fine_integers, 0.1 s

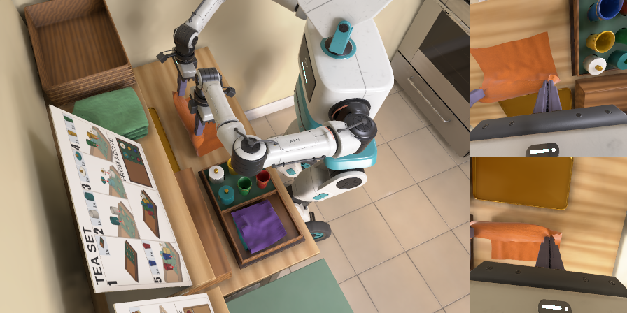R 551 -142 118, 16 5 -99, 31 -95 0, 2. L 489 44 126, 17 6 -98, -31 95 0, 2. Base. Camera 437 776 1230, -6 -49 -87, -100 7 3
55093,-14205,11821,-30656,-4827,-2634,174,48914,4394,12585,-4689,29311,455,175,0,0,0

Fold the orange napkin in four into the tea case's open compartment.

54943,-14337,11771,-30670,-4827,-2641,0,48736,4367,12535,-4704,29311,479,99,-2,3,4
